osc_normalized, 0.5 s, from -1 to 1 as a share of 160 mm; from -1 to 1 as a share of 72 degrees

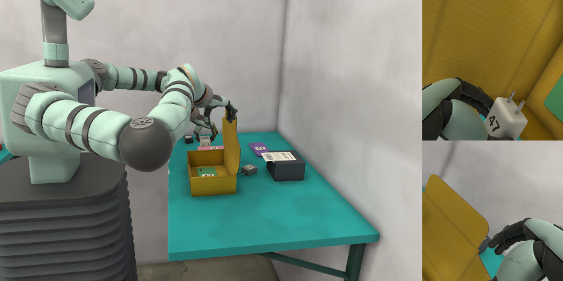R 484 -62 266, 11 34 -93, 93 29 21, 52, tips 13 8 104, 17 73 105, 4 73 105. L 468 166 126, 0 35 -94, -100 0 0, 35, tips 13 -15 104, 17 -62 105, 3 -62 105. Base. Camera 343 -929 541, 13 93 -36, 99 -14 0

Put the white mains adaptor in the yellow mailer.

[0.139, 0.018, 0.073, 0.280, 0.061, -0.062, 0.36, 0.000, 0.051, -0.003, 0.000, -0.064, -0.003, 0.000, -0.054, -0.002, 0.002, -0.487, -0.293, 0.005, -0.006, -0.005, 0.50, 0.000, 0.000, 0.000, 0.000, 0.000, 0.000, 0.000, 0.000, 0.000, 0.000, 0.000, 0.001]
